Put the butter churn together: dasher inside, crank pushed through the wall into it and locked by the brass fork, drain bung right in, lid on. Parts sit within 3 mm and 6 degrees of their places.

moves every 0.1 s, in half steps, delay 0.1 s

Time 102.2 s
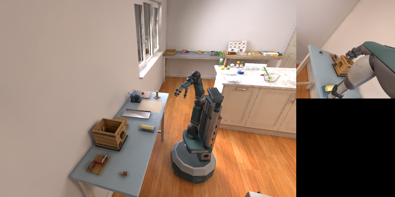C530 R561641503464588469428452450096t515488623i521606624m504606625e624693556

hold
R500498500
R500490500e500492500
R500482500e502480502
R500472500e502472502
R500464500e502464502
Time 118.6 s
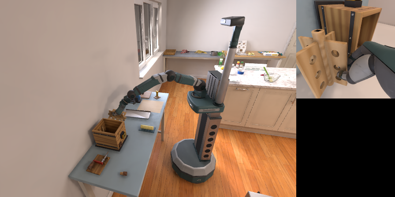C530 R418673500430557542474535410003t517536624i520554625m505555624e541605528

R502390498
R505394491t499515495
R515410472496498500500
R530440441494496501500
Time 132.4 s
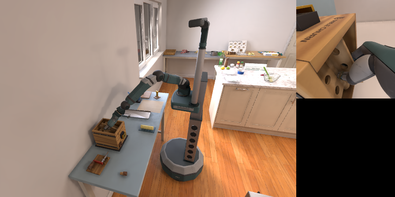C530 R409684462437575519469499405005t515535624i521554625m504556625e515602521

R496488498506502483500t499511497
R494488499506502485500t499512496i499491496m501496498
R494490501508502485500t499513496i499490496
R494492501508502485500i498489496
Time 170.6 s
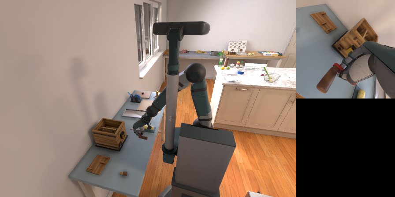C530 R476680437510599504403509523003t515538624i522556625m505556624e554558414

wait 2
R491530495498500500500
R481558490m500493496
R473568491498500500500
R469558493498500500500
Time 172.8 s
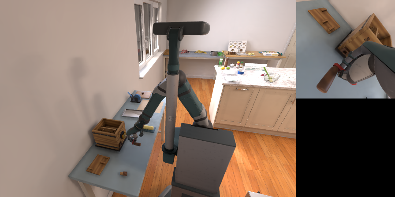C530 R463696437510600501403509523003t515538624i522556625m504556624e532567420

R488500505
R490500503
R490500503
R490498503
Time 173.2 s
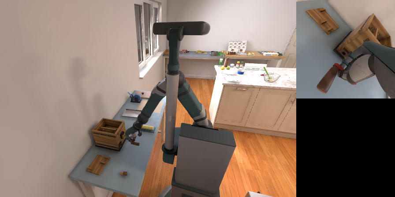C530 R461696438510600501403509523003t515538624i522556625m504556624e531568420

R490498505
R490498503500500502500
R490500503
R490502503500500504500
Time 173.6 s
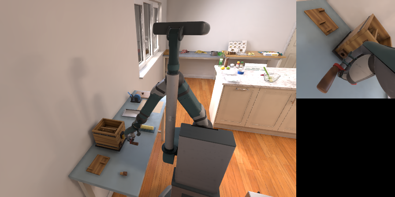C530 R458696439509600501403509523003t515538624i522556625m504556624e530568421

R492502503502500504500
R492502503503500506500
R492502503
hold
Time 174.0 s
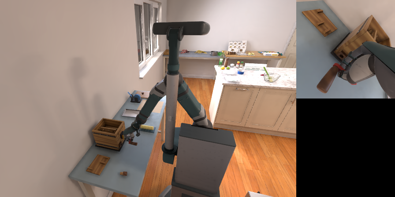C530 R456697439506600502403506523003t515538624i522556625m504556624e529569421

R496498502500500502500
hold
hold
R500500500
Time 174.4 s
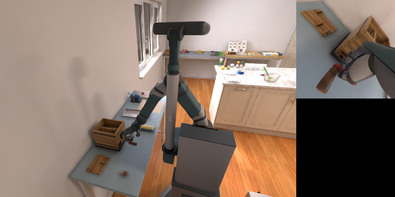C530 R456697439505600503403504523003t515537624i522556624m504555624e528569421

Rm501495498
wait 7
R500500500t500507497i499496498m500498499
Rt500499500i500501500m500501500
Rt500498500i500502500m500502500
Rt500497500i501503500m500503500
hold
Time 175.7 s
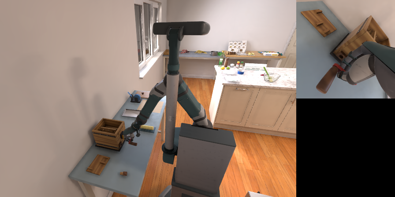C530 R456697439505600503403504523007t515535624i522557625m505557624e528569421

Rm500502500
R500490500t500499500i499501500m500502500
R498472500i499502501m500502501
R507464491501500508500t500499501m499502501
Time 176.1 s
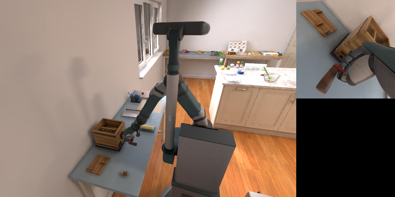C530 R456697439505600503403504523011t515533624i522559624m505559624e529569421

R526472475502500518500
R540482460503500528500i500501500m500501500
R547492453504498534500t500499500m500501500
R538514460503498532500
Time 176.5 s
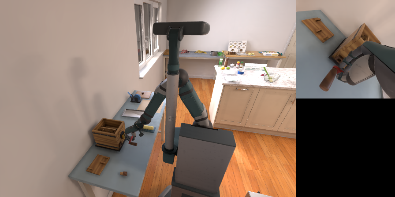C530 R461690434490599504403490523014t515532625i522561625m504561625e537564417

R519542474503498526500
R503562488503498524500
R498570496505500524500
R503568508505502526500
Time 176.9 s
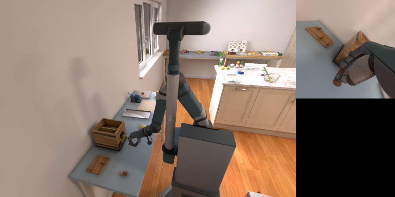C530 R464697429473596506406473522015t515532624i522562625m504562625e528569418

R506566521507506525500
R507558531507508525500
R508548535507510523500
R507532529506508517500
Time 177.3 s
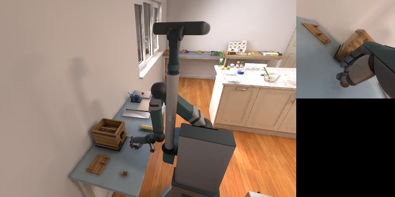C530 R464710433457590511413456523015t515532624i522562625m504562625e509587425

R506514517503504510500
hold
hold
hold
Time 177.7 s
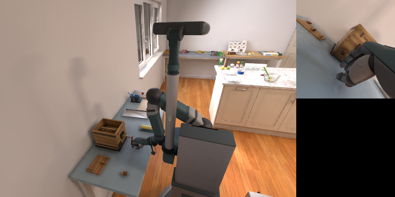C530 R465714437450585515418448525015t515532624i522562625m504562625e504596429

hold
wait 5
R498500504
R497496508500502500500
R497496510
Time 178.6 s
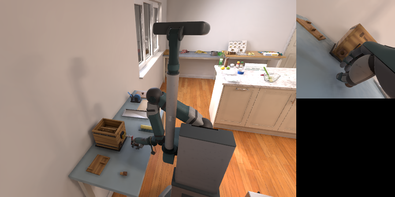C530 R464714438450585516418448525015t515532624i522562625m504562625e504596429

R497498508
R494500505
R490498505m500501501
R490500503
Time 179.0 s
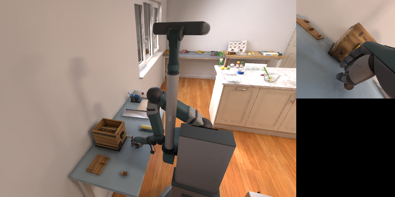C530 R463713439451585516419448526015t515532624i522562625m504561625e505595430

R492500503
R492500503
R492500503
R492500503m500500499
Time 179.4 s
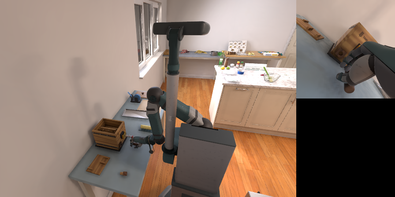C530 R461713439451585516419448526015t515532624i522562625m504562626e505595430

R494500503
R492500503
R492500503
R492500503
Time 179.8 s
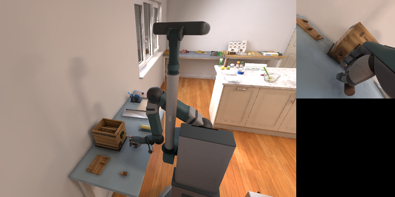C530 R460713440450585516419448526015t515532624i522562625m504561625e505595430

R492498503m500501501
R492498503
R492500503
R492500503
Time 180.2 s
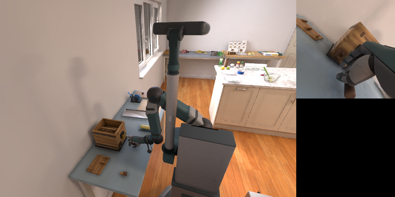C530 R458713440450585516419448526015t515532624i522562625m504562625e505595429

R490500503
R490500503
R492500501
R494500501
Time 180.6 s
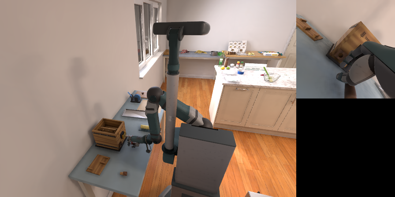C530 R456713441451585516419448526015t515532624i522562625m504562626e505595429

R492500503
R492500503
R492500503
R492498503
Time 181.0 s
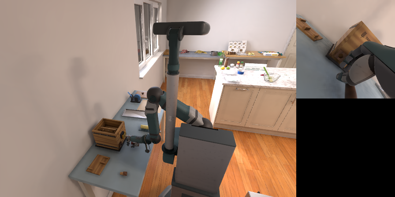C530 R455713441450585516419448526015t515532624i522562625m504562626e505595429

R492498503
R492500503
R492500501
R494500501
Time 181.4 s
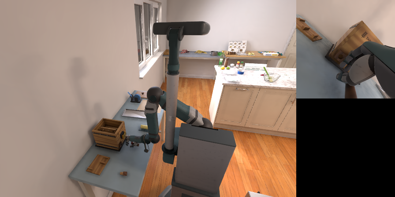C530 R453713442450585516419448526015t515532624i522562625m504562626e505595429

hold
hold
R500500500
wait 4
R500502500e492500503
Re487500505
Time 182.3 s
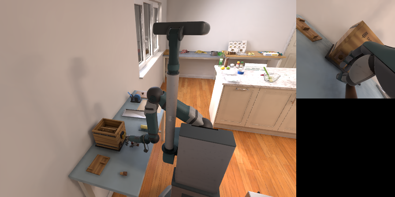C530 R452713442450585516419448526015t515532624i522562625m504562626e504595429

Re483500506
Re483500506
Re481500506
Re481500506
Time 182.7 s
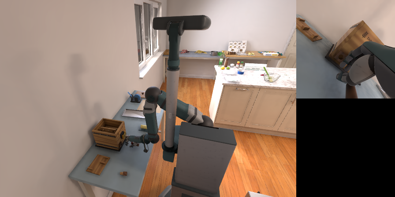C530 R452714442451585516418448526015t515532624i522562625m504562626e501595431

Re481500506
Re483500506
Re485500506
R500498500e488500503
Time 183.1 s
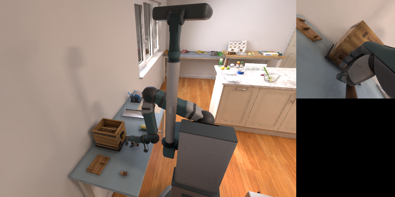C530 R452714442451586516418448526015t515532624i522562625m504562626e498595431

Re492498503
Re494498503
hold
hold
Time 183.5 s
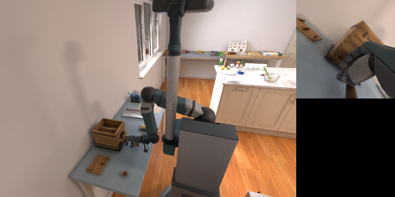C530 R452713442451585516418448526015t515532624i522562625m504562626e496595432

hold
hold
hold
R511500493
R523498488500498500500
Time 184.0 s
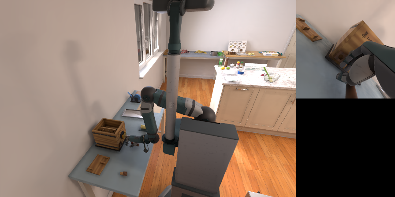C530 R452713442450585516419448526015t515532624i522562625m504562626e496595432

R532498481
R536500478500498502500
R538504478500498504500
R536506480503498506500
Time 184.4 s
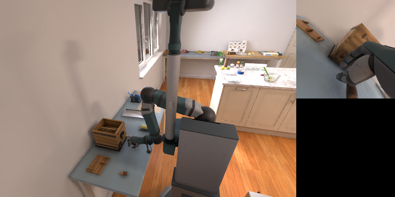C530 R458713439450585515418448525015t515532624i522562625m504562626e495596431

R531506493503500506500
R527508507503504506500
R518510520501506506500
R511512525503508508500
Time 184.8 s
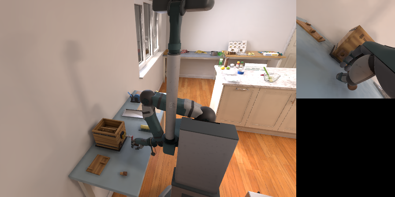C530 R465715438446583517421444524015t515532624i522562625m504562626e494603433

R507510525503506510500
R506506521503506510500
R505494512503504510500
R504484500503500510500m500499499
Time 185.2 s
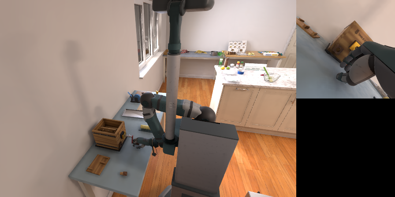C530 R466716442442579521426438527016t515532624i522562625m504562626e494608436

R501472492505498512500
R501464492506498515500
R502460498506500519500
R503458508506502519500
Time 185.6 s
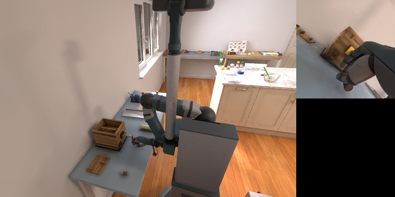C530 R466711441436573523431432524015t515532624i522562625m504561625e494608435

R507462523506506517500m500500501
R508468533505508513500
R505482526503506508500
hold
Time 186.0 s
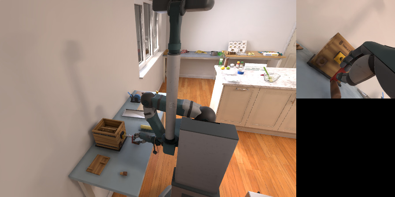C530 R467703445428564528440423523015t515532624i522562625m504562625e495607438

hold
hold
R501504508502502502500
R500506516502504502500
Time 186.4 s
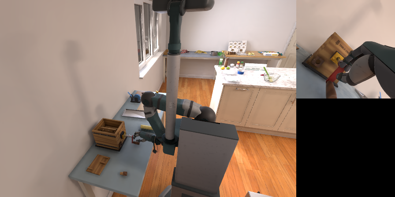C530 R467702447428563529442422524015t515532624i522562625m504562626e495607439

R497506514
R495502507500502502500
R494500503
R494500501502500502500
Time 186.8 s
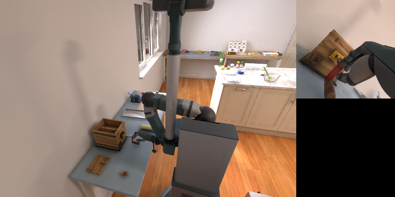C530 R467703449428562531443421524015t515532624i522562625m504562626e496609441

R494496499
R494494497500498502500
R492492497
R491492495500498502500i499503501
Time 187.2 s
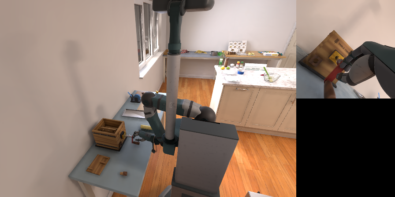C530 R465702449427561531444421523014t515532624i521560625m504562626e495608440

R489490495m500501500
R488492497502498502500i500506502m500503500
R486496499i500507502
R484500504500500504500i500508502m500505501
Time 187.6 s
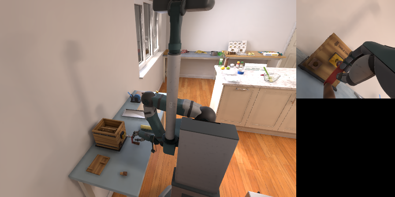C530 R464701448426560530444420522011t515532624i521557624m504558624e495607439

R481500506500500504500i500510503m499506503
R479502506i501512503m499508503
Ri501514504m499509504
Ri501515504m500510504
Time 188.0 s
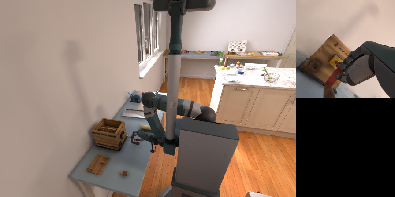C530 R463700448424558530446419521010t515532624i520555623m504557623e495608439

Ri501516504m500511505
Ri501517504m500512505
Ri501518504m500512505
Ri501518503m500513504
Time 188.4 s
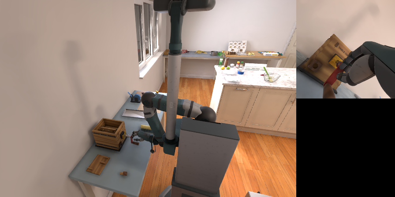C530 R463700448424558530446419521011t515532624i521557624m504558624e495608439

Ri501518503m499513504
Ri501518503
R485500506i501517503m499511504
R485498508i501517503
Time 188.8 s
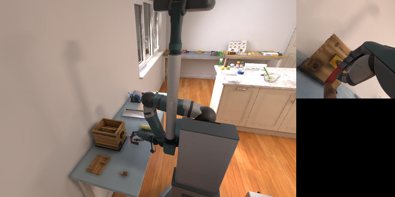C530 R463700448425558530446419521015t515532624i521561625m504562625e495608439

R483496508
R483496508
R481498506i502517503
R481500506
